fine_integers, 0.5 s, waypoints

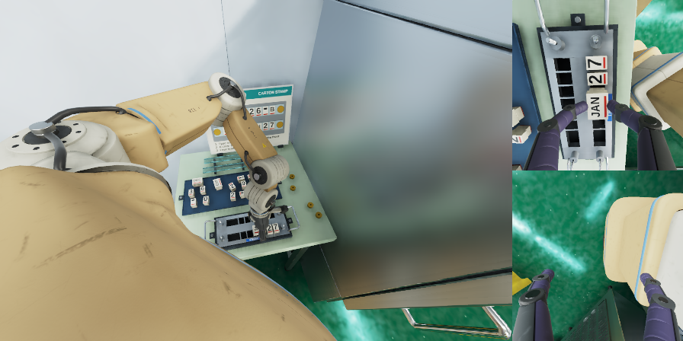R -3 -304 596, 0 0 -100, 0 100 0, 126, tips 0 -74 146, 0 74 147. L 249 206 911, 0 0 -100, -58 -81 0, 27, tips 0 22 146, 0 -22 147. Base. Head 43 50. Camera 69 52 1524, 46 44 -77, 68 -73 0
-298,-30387,59636,6,-31398,20,12610,0,-7447,14608,0,7368,14672,24911,20556,91088,29921,-9576,12,2719,0,2196,14594,0,-2183,14672,0,0,0,7540,8796

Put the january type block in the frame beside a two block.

-298,-30385,59636,6,-31394,22,12610,0,-7436,14613,0,7360,14675,25036,20310,90954,29945,-9595,-92,1189,0,1442,14353,0,-1167,14361,8,9,0,7536,8795
